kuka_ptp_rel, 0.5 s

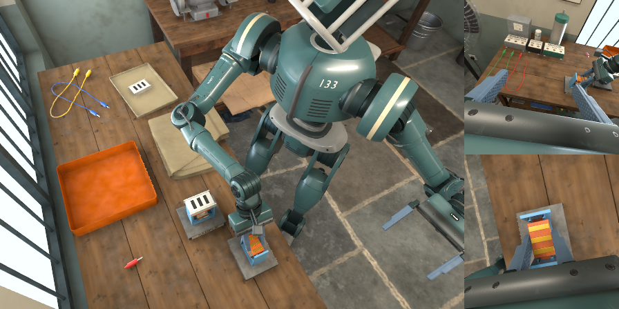R joints 64 7 -76 87 -122 75 12, 466 112 93, 19 37 -91, 89 -45 1, 33. L joints -13 47 62 132 -90 86 -13, 355 406 327, 81 -33 -48, -40 -92 -5, 110. Torso joints 440. Base. Camera 773 222 964, -48 -33 -82, -61 79 4

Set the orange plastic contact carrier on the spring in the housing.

R: PTP_REL {A1 -0.38, A2 -0.02, A3 -0.31, A4 -0.29, A5 -0.42, A6 -0.61, A7 -0.10}
R: GRIP(44.3)
